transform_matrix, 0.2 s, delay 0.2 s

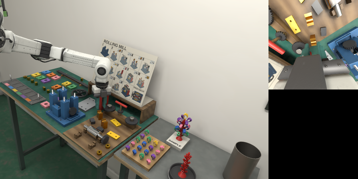R 805 -52 99, 0 0 -100, -95 31 0, 29. Base. Camera 179 -851 741, 66 59 -46, 71 -70 12
matrix: -0.307 -0.952 -0.003 0.805 -0.952 0.307 0.005 -0.052 -0.003 0.004 -1.000 0.099; gripper: 0.029
base: 0.000 0.000 0.000

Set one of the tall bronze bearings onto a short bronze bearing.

matrix: -0.311 -0.951 0.004 0.806 -0.951 0.311 0.001 -0.051 -0.002 -0.003 -1.000 0.092
